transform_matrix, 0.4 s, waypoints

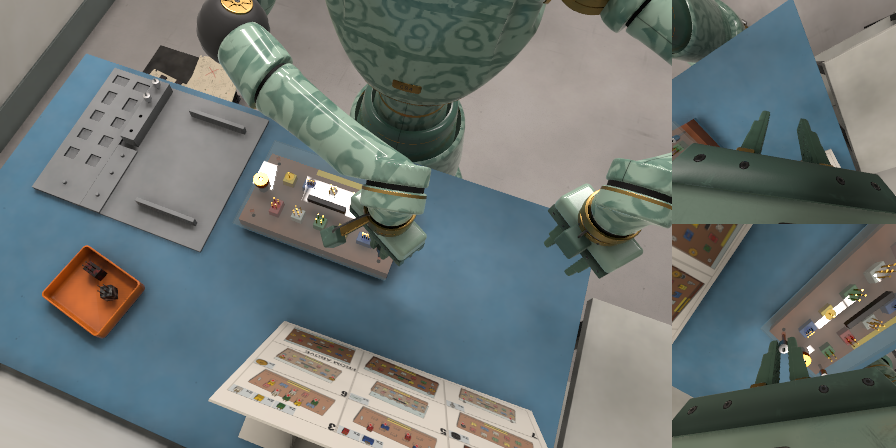R 530 50 926, 0 0 -100, -55 -83 0, 12. L 472 311 963, -1 0 -100, 69 72 -1, 40. Base. Camera 811 73 1671, -37 -13 -92, -31 95 -1
right matrix: 0.833 -0.553 0.004 0.530 -0.553 -0.834 -0.003 0.050 0.005 0.000 -1.000 0.926; gripper: 0.012
left matrix: -0.720 0.694 -0.009 0.472 0.694 0.720 -0.002 0.311 0.005 -0.007 -1.000 0.963; gripper: 0.040
base: 0.000 0.000 0.000

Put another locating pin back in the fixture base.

right matrix: 0.834 -0.552 0.004 0.530 -0.552 -0.834 -0.003 0.049 0.005 0.001 -1.000 0.913; gripper: 0.000
